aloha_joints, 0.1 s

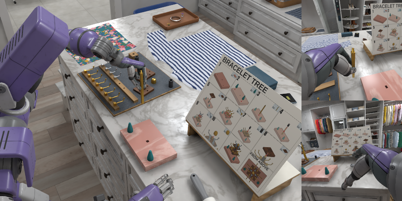R joints 19 65 9 120 -77 34 -173, 474 -220 1041, 19 74 -64, 91 11 41, 96, tips 15 -12 123, 21 106 124, 4 106 125, -13 107 122. L joints 110 79 -74 126 64 -62 88, 510 243 1079, 22 -47 -86, -91 -41 -1, 0, tips 15 -34 124, 17 -55 126, 6 -45 63, -10 -43 56. Torso joints 428. Base. Camera 388 -826 1904, 11 76 -64, 99 -15 0
[1.919, 1.375, -1.288, 2.205, 1.118, -1.082, 1.540, 0.00, 0.015, -0.034, 0.124, 0.017, -0.055, 0.126, 0.006, -0.045, 0.063, -0.010, -0.043, 0.056, 0.324, 1.136, 0.155, 2.097, -1.338, 0.590, -3.013, 1.00, 0.015, -0.012, 0.123, 0.021, 0.106, 0.124, 0.004, 0.106, 0.125, -0.013, 0.107, 0.122, 0.428, 0.000, 0.000, 0.000]

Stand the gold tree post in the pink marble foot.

[1.895, 1.212, -1.280, 2.272, 0.991, -1.201, 1.736, 0.00, 0.018, -0.044, 0.121, 0.018, -0.044, 0.122, 0.006, -0.045, 0.063, -0.010, -0.044, 0.056, 0.324, 1.135, 0.156, 2.096, -1.337, 0.590, -3.015, 1.00, 0.015, -0.012, 0.123, 0.021, 0.106, 0.124, 0.004, 0.106, 0.125, -0.013, 0.107, 0.122, 0.428, 0.000, 0.000, 0.000]
